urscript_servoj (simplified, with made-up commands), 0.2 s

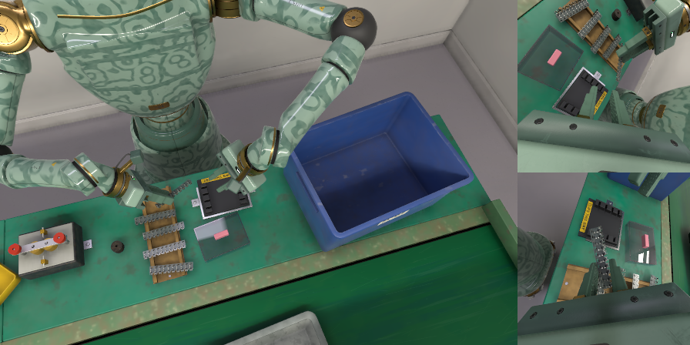R joints 51 35 -54 119 -138 81 -80, 448 -26 78, 13 65 -75, 83 34 44, 21. L joints 114 47 -116 107 -66 57 -37, 468 111 135, -14 -59 -79, -84 -35 42, 24. Torso joints 239. Base. Camera 831 98 930, -41 13 -90, 27 96 2
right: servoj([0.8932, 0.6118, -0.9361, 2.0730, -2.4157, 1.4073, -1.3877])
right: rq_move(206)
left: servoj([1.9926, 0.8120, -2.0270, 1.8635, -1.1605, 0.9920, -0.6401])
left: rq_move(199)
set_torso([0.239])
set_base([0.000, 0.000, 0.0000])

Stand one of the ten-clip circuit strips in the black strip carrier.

right: servoj([0.8874, 0.5849, -0.9317, 2.0436, -2.3873, 1.2992, -1.5081])
right: rq_move(220)
left: servoj([1.9512, 0.8280, -2.0056, 1.8516, -1.0949, 0.9723, -0.5673])
